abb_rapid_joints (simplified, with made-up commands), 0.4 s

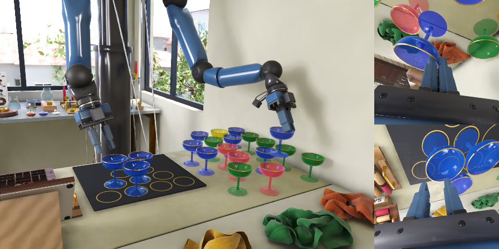R joints 15 -6 112 17 -86 -15, 470 -255 786, 39 19 -90, -7 98 18, 28. L joints 12 25 77 17 -70 -11, 702 285 839, 57 -16 -80, 1 98 -19, 7. Torso joints 638. Base. Camera 1281 -541 1070, -79 56 -24, 57 82 4
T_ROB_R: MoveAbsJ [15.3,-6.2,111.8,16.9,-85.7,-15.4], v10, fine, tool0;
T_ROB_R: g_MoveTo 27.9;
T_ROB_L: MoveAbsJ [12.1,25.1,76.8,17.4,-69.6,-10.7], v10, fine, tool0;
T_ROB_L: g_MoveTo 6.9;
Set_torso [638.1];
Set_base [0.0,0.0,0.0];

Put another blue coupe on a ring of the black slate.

T_ROB_R: MoveAbsJ [8.6,-6.2,116.6,10.1,-83.6,-8.2], v150, fine, tool0;
T_ROB_L: MoveAbsJ [5.2,23.2,85.4,18.2,-76.8,-11.3], v300, fine, tool0;
T_ROB_L: g_MoveTo 0.4;
Set_base [-0.1,-0.1,0.0];
